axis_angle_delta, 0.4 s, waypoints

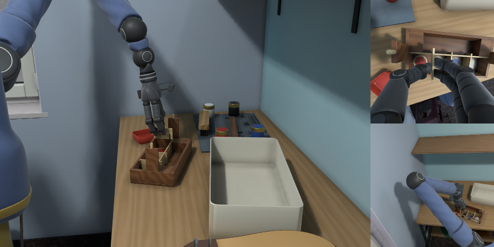R -87 -718 108, -21 -8 -97, -67 74 9, 0, tips 0 -10 175, 15 10 177, -15 10 177. Base. Camera -1210 -5 616, 76 -56 -34, -60 -80 -1

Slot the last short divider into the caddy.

position: 0.2 0.3 -1.6; rotation: 0.80 -0.52 -0.30 0.4; thumb: 0.0 1.8 -0.9; index: 0.0 -1.5 -0.7; middle: 0.0 -1.5 -0.7
base: 0.0 0.0 0.0
